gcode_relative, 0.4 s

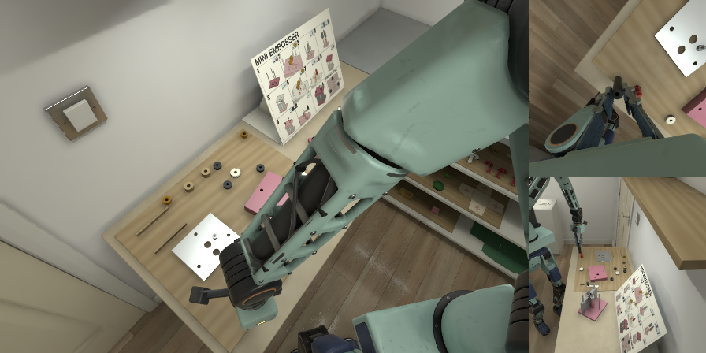R 162 340 100, -1 0 -100, 98 18 -1, 20. Base. Camera 68 356 743, 54 -14 -83, -18 -98 4

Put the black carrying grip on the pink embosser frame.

G91 G1 X35.2 Y-24.8 Z62.5 A0.0 B0.2 C3.2 S0.0
